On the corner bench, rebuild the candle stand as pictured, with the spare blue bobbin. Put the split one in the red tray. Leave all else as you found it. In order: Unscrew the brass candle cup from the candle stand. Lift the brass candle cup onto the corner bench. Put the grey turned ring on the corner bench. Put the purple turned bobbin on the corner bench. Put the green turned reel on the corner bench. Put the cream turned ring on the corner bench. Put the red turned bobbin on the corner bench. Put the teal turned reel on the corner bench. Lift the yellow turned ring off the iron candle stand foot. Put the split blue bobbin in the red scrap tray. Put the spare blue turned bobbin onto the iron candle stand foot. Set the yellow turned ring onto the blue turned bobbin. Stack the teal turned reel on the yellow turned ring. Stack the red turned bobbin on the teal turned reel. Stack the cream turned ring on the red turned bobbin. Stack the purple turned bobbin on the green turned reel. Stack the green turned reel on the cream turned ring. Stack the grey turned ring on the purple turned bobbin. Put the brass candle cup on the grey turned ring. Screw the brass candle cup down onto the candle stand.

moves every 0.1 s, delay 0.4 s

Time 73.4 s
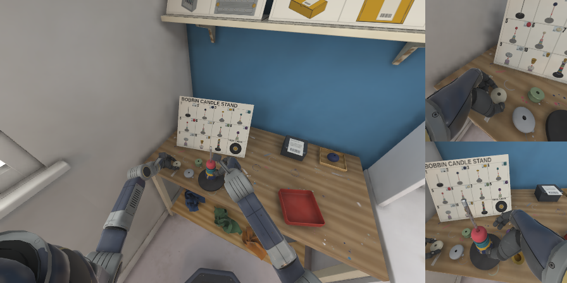C545 R508644352449577539561500579055t515512624i524582625m507582625r490540566l479539559e557638249 L452673378560577524537500407022t515479624i515429625m507455562r490458556l478458551e426634262

Lt501488498i502512498
R500500500
R496501503
R491501507
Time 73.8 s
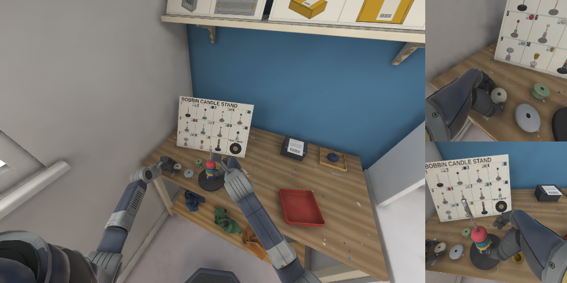C545 R508644352449577539561500579055t515512624i524582625m507582625r490540566l479539559e557638250 L452676378560577524537500407022t515479624i515429625m507455562r490458556l478458551e426634263

R486502510
R484502511t500503500i500496500m500497500 Lt501491498i501509498
R486502510t500505500i500498500m500498500r500500499 Lt500497500i500503500
R489501508t500503500i500497500m500497500r500501500 Lt500501500i500499500
